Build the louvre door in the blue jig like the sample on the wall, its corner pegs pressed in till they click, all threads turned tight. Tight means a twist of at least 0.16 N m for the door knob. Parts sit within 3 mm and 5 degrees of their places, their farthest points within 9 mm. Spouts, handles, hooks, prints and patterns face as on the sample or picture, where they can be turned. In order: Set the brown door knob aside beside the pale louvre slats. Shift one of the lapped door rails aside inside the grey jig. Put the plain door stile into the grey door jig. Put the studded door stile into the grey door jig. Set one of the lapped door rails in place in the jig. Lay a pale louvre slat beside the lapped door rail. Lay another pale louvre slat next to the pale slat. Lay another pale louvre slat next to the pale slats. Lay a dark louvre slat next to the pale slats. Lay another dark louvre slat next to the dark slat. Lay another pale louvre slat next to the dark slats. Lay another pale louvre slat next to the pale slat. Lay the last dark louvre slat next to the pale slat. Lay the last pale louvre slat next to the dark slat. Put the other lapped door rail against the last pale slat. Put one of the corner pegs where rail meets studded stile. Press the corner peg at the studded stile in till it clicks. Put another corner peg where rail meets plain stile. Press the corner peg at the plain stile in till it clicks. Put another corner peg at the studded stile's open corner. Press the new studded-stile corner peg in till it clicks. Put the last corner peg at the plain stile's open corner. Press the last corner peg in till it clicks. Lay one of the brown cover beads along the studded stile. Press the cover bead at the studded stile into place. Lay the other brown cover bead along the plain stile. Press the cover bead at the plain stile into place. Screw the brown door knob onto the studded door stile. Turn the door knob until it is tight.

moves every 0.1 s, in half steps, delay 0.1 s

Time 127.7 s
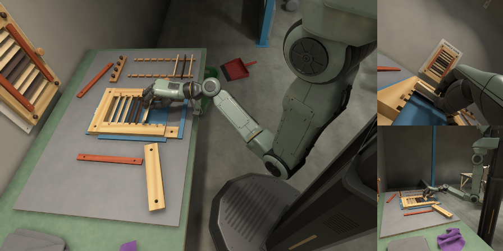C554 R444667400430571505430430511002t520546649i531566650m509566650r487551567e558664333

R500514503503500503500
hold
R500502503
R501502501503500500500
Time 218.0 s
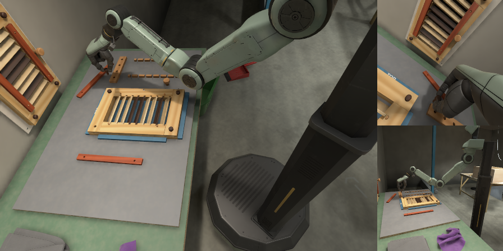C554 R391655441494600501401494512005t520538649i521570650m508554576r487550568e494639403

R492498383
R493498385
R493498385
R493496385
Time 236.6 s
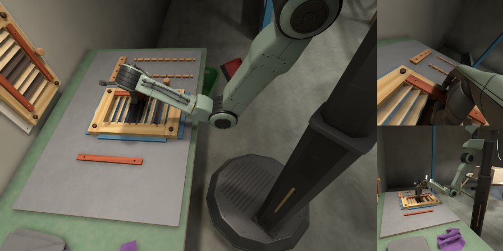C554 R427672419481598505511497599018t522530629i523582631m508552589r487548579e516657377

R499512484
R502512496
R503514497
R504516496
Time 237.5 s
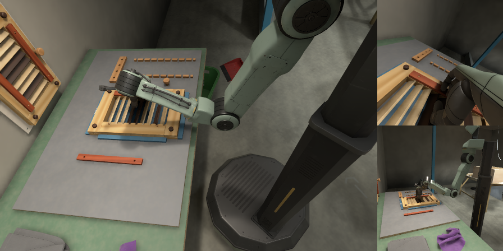C554 R428674417480598506511496599017t522531629i523581629m508552589r487548579e516657376

R497478500
R496458501
R499446501i500500499
R501454501i500499498
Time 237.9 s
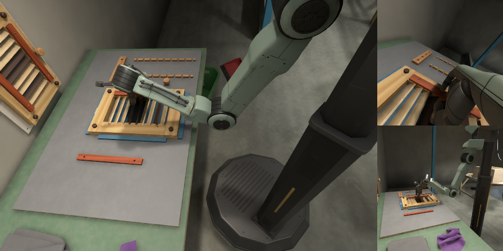C554 R427666416481598505511497599018t522531629i522583632m508552589r487548579e512656376

R500476500
hold
hold
hold
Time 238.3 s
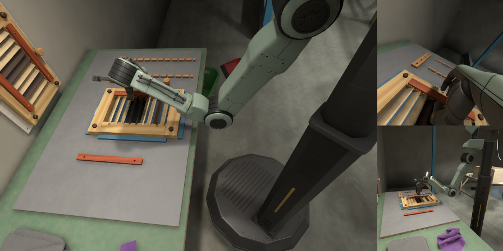C554 R427663416481598505511497599018t522531629i523582630m508552589r487548579e511655376

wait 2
Re504494499
Re507488499
R500502500e510486499
Re510484499
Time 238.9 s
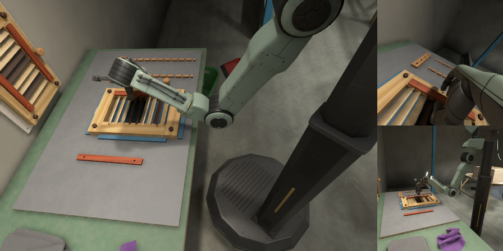C554 R427663416481598505511497599018t522531629i523582630m508552589r487548579e512653376

Re513480499
Re514476498
Re516474499
Re516472499
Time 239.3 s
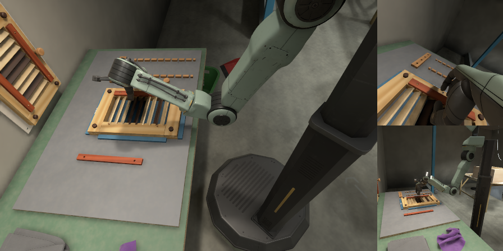C554 R427663416481598505511497599018t522531629i523582630m508552589r487548579e515648376

Re516470499
Re516468499
Re516466499
Re516464499
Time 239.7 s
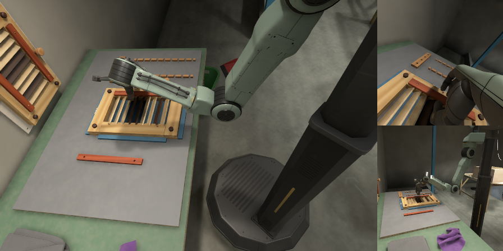C554 R427663416481598505511497599018t522531629i523582630m508552589r487548579e518641376

Re514464498
Re513464499
Re513464499
Re513464499
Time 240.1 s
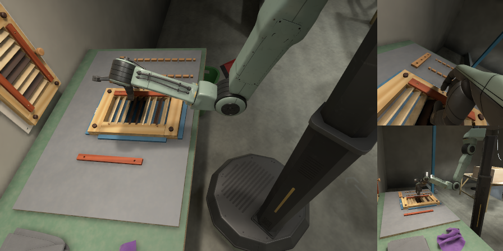C554 R427663416481598505511497599018t522531629i523582630m508552589r487548579e521633375

Re510464499
Re510464499
Re508462500
R501500501e507460499
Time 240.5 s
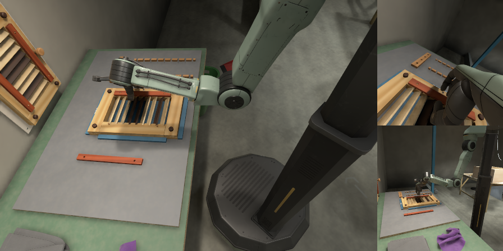C554 R427663416481598505511497599018t522531629i523582630m508552589r487548579e523625375

Re507460499
Re506460500
Re504464499
Re503472500
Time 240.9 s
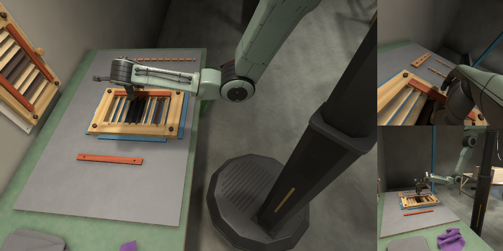C554 R427663417481598505511497599018t522531629i523582630m508552589r487548579e524616375

R500498500e501478499
Re500482500
hold
R500498500e500492500
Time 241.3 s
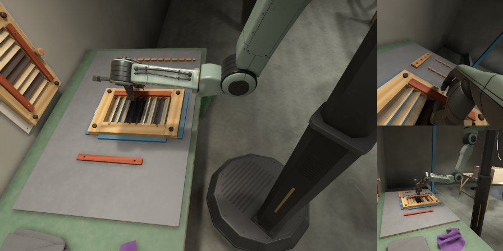C554 R427663417481598505511497599018t522531629i523582630m508552589r487548579e524612375

Re500492500
hold
hold
hold
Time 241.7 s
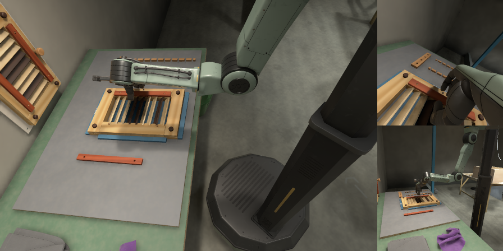C554 R427663417481598505511497599018t522531629i523582630m508552589r487548579e525611375

R499486490500488500500
R495478480501474499500
R493482468503460497500
R489492461503448497500
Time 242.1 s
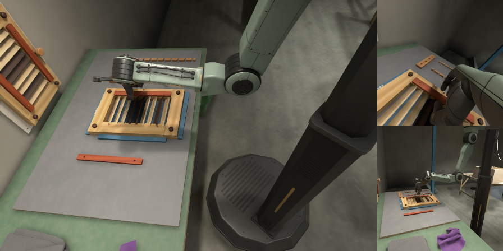C554 R426660412481598503493496600018t522531629i523582630m508552589r487548579e529612374

R488498457503442497500
R488500457500440497500
R490502456500440497500
R488502454501440499500
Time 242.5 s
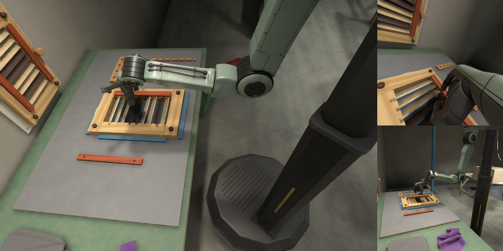C554 R424660402485599497450495586018t522531629i523582630m508552589r487548579e537614374

R487500455501440499500
R488500457503440497500
R487500455501440499500
R487502453500440497500
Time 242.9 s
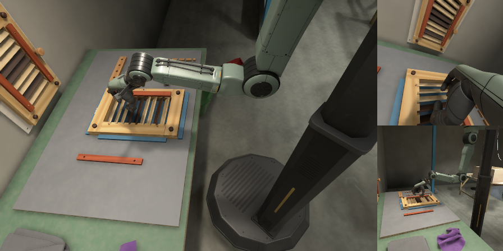C554 R421660392489599493417495555018t522531629i523582630m508552589r487548579e540614374

R487502455501440499500
R487502455501440499500
R487502453501440499500
R487500453501440499500
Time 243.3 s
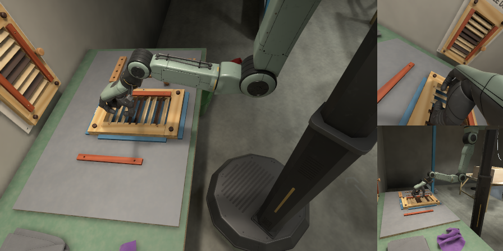C554 R419660382495600492401496513018t522531629i523582630m508552589r487548579e537614375

R487500455500440500500
R487500455501440501500
R488502454501440501500
R490502453501440501500
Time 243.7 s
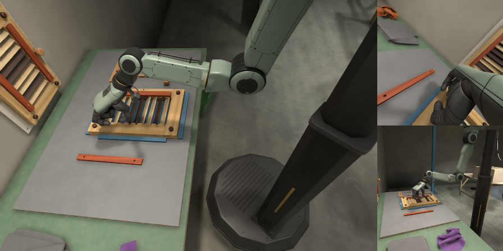C554 R416661372498600493406495468018t522531629i523582630m508552589r487548579e529612377

R487502453501440501500
R487502453501440501500
R488500454501440501500
R488500454501440501500
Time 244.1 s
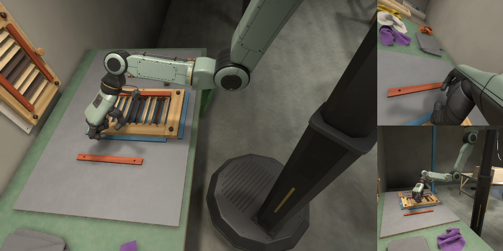C554 R413661362499600494430495429018t522531629i523582630m508552589r487548579e517608378

R487500453501440501500
R488502451501440501500
R490510453501442501500
R489522458501446501500
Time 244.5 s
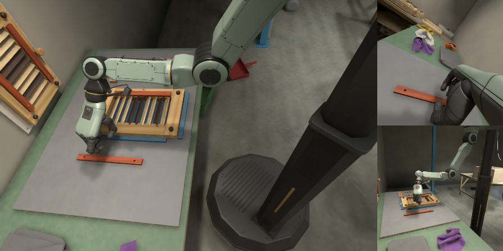C554 R411663351499600496468496405018t522531629i523582630m508552589r487548579e501601377

R493536471501462501500
R496544487500480500500
R500530494500492500500
hold
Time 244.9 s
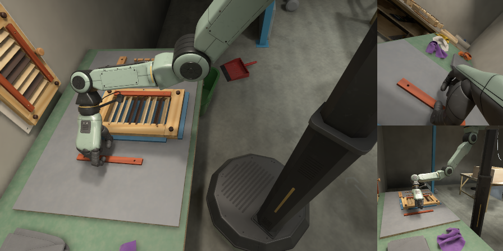C554 R410670347500600497488497401018t522531629i523582630m508552589r487548579e492595376

hold
hold
R501526501
R501550501
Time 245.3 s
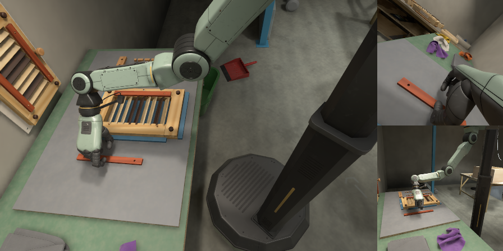C554 R410672347500600497487497401018t522531629i523582630m508552589r487548579e492594376

R501554501
R499546501
R500526500
hold
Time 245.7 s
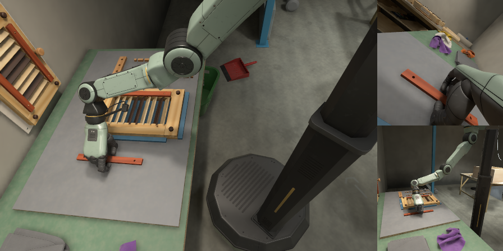C554 R410682347500600496487496401018t522531629i523582630m508552589r487548579e487591376

hold
R500500500
hold
Rt500503500i501496500
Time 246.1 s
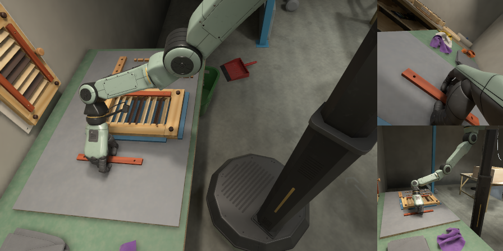C554 R410682347500600497487497401018t522531629i523582630m508552589r487548579e487591376

Rt500505500i501495500
Rt500504500i501495500
Rt500503500i500495500
Ri500495500
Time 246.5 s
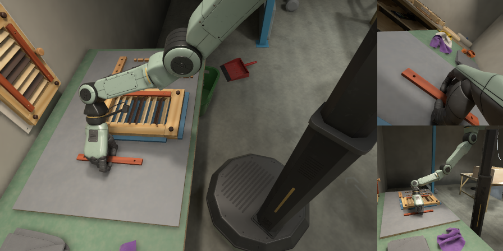C554 R410682347500600497487497401010t522535629i524577631m508552589r487548579e487591376

Rt500502500i500498500
Rt500500499i500498499
Rt501503498i501496498m500500497r500501497
Rt500505497i501494497m500500496r500500496
hold
R500484500t500507498i501493497m500500496r500500497
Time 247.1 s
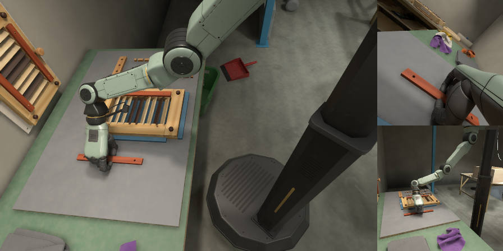C554 R410682347500600497487497401008t523536628i524574630m508552586r487548576e487591376

R500456500m500500496r500500497
R508438512m500500496r500500497
R521434532m500500496r500501497
R530436551m500500496r500501497
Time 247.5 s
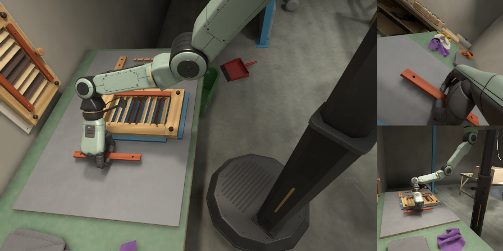C554 R411672349499600497487497401008t522536628i524574630m508552581r487548573e495597377

R543456577
R556480598500498497500m500501497r500501497
R561500607
R558512601
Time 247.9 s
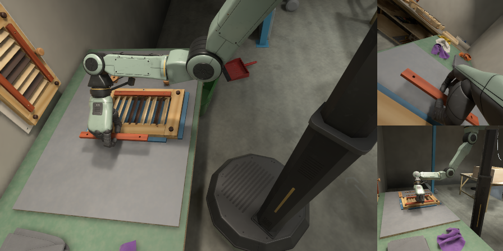C554 R421664367499600497488497401008t522536628i524574630m508553577r487550569e505602384

R544528573i501492497m500501499r500502499
R525538542501498499500
R509528519
R503510506
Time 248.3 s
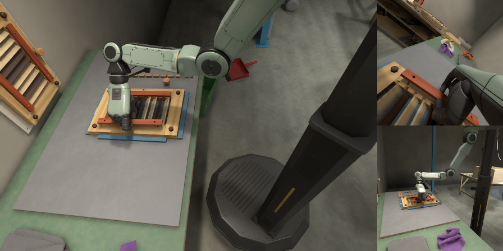C554 R429670380499600496489496401009t522536629i524574631m508554576r487552568e509604387

hold
hold
hold
R500504500500502500500
